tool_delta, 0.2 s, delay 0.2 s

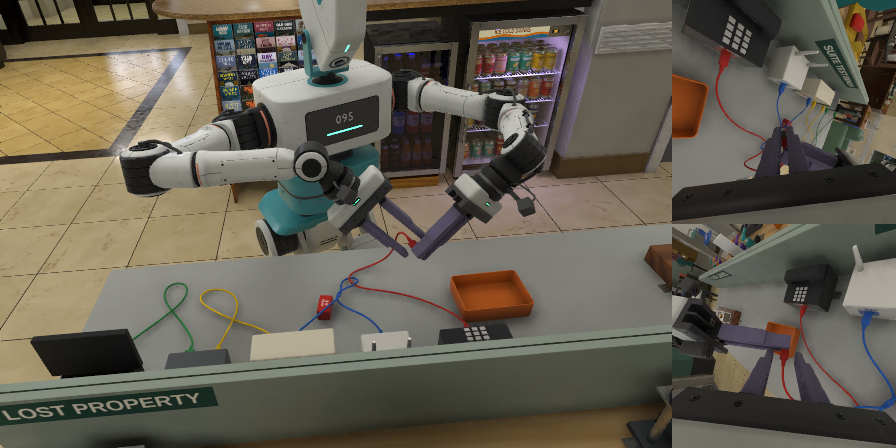R 122 577 728, 71 70 -6, -70 70 -18, 39. L 141 584 706, -68 71 -17, -56 -66 -50, 11. Base. Camera 762, -3 59 81, 100 5 0

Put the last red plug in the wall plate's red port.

R499500502500500500461 L500500500500500500489 B500500500
